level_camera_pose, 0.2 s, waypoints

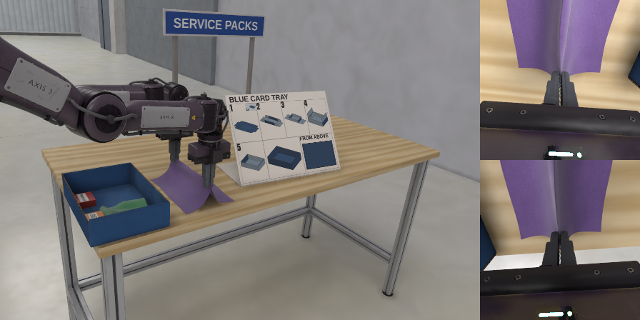R -59 465 976, 0 100 0, 82 0 58, 2. L -182 465 1149, 0 100 0, -82 0 -58, 2. Base. Camera 533, 2 37 93, 100 -7 0
R485616494500600500582500558002 L454616537500600500418500442002 B500500500

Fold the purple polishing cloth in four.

R485612494500600500582500558000 L455612537500600499418500442000
